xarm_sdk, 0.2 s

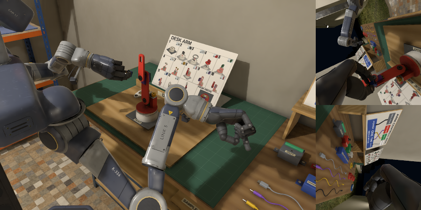R 410 -584 218, -23 -83 -50, 88 -40 25, 0, tips 21 45 81, 18 48 125, 6 43 74, -10 40 66, -22 39 60. L 438 -49 243, 92 -22 -32, 24 97 4, 7, tips 15 -35 124, 23 -57 126, 6 -58 125, -10 -43 56, -22 -41 51. Base. Camera -115 -720 657, 63 56 -55, 68 -73 3
right.set_servo_cartesian([409.7, -583.5, 217.7, 153.1, 55.9, 42.8])
right.set_gripper_position(0)
right.move_thumb(20.8, 44.6, 80.6)
right.move_index(17.5, 47.9, 124.6)
right.move_middle(5.8, 43.4, 74.0)
right.move_ring(-10.2, 40.1, 66.2)
right.move_little(-22.1, 39.0, 60.0)
left.set_servo_cartesian([438.3, -49.4, 242.9, 173.0, 71.0, 159.4])
left.set_gripper_position(66)
left.move_thumb(14.9, -35.0, 124.5)
left.move_index(23.5, -56.8, 125.7)
left.move_middle(6.0, -58.0, 125.3)
left.move_ring(-10.1, -43.1, 55.8)
left.move_little(-21.9, -41.5, 50.6)
base.move(0.0, 0.0, 0.0)

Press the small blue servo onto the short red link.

right.set_servo_cartesian([407.7, -591.6, 262.3, 131.2, 64.9, 18.7])
right.move_thumb(21.1, 44.7, 81.1)
right.move_index(17.5, 47.6, 124.7)
right.move_middle(5.8, 43.4, 73.9)
right.move_ring(-10.4, 40.1, 65.8)
right.move_little(-22.0, 39.1, 60.0)
left.set_servo_cartesian([419.0, -69.3, 274.1, 159.2, 84.3, 145.9])
left.set_gripper_position(0)
left.move_thumb(16.2, -47.6, 120.8)
left.move_index(22.0, -49.2, 123.0)
left.move_middle(5.9, -52.8, 122.9)
left.move_ring(-10.2, -43.3, 55.7)
left.move_little(-21.1, -40.6, 51.3)
